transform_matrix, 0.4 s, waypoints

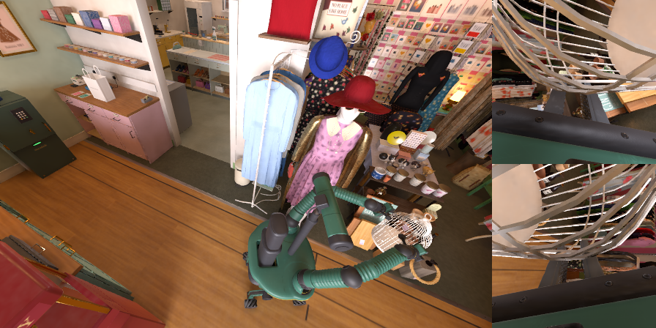R 709 -138 624, 87 11 -48, 47 8 88, 22. L 696 113 625, 88 -1 -48, -48 3 -88, 23. Base. Camera -396 -459 1675, 7 71 -70, 100 -5 5
right matrix: -0.133 0.471 0.872 0.709 0.991 0.077 0.109 -0.138 -0.016 0.879 -0.477 0.624; gripper: 0.022
left matrix: -0.018 -0.478 0.878 0.696 -1.000 0.028 -0.006 0.113 -0.022 -0.878 -0.478 0.625; gripper: 0.023
base: 0.000 0.000 0.000

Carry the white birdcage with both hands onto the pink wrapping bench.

right matrix: -0.144 0.469 0.872 0.706 0.990 0.072 0.125 -0.124 -0.004 0.880 -0.474 0.628
left matrix: -0.039 -0.469 0.882 0.692 -0.999 0.021 -0.033 0.101 -0.003 -0.883 -0.470 0.628; gripper: 0.022
base: -0.046 0.018 -0.028
